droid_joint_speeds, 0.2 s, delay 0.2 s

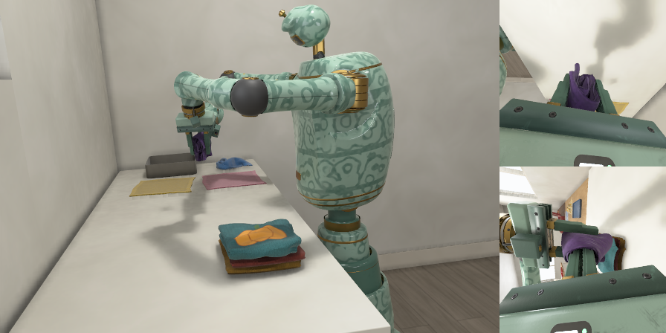R joints 108 40 -116 116 35 4 121, 466 19 1076, 22 92 -33, 27 -38 -89, 4. L joints 100 28 -86 96 -107 97 114, 475 45 1054, -7 -29 -95, 97 -25 1, 39. Torso joints 331. Base. Camera 506 1372 1282, -13 -97 -22, -99 15 -6

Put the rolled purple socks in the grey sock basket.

[0.00, 0.00, 0.00, 0.00, 0.00, 0.00, 0.00, 0.96, 0.00, -0.01, 0.00, -0.02, 0.00, 0.01, -0.02, 0.70, 0.000, 0.000, 0.000, 0.00]
